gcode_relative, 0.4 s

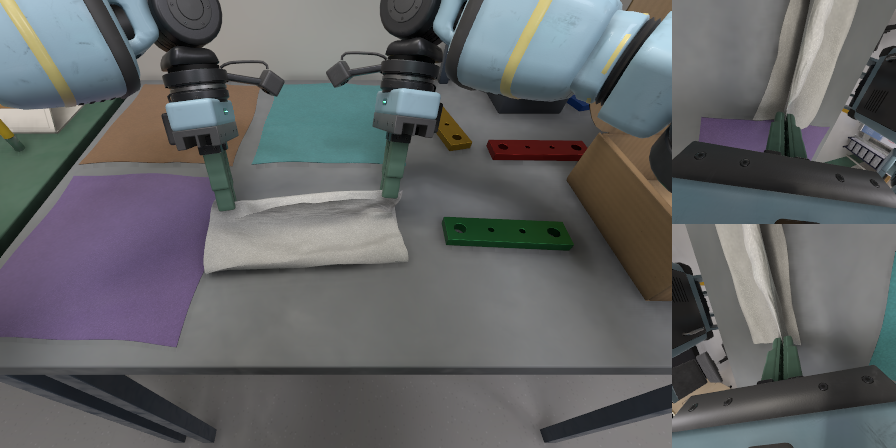R 543 -72 39, -50 11 -86, 86 11 -49, 2. L 520 142 39, -49 -12 -86, -86 -10 50, 3. Base. Head 0 50. Camera 221 0 346, 64 0 -77, 0 -100 0

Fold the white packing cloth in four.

T1 G91 G1 X3.7 Y0.2 Z-6.3 A-0.6 B1.8 C0.3 S0.0
T2 G91 G1 X2.8 Y-0.3 Z-5.8 A0.1 B1.4 C-0.1 S0.0
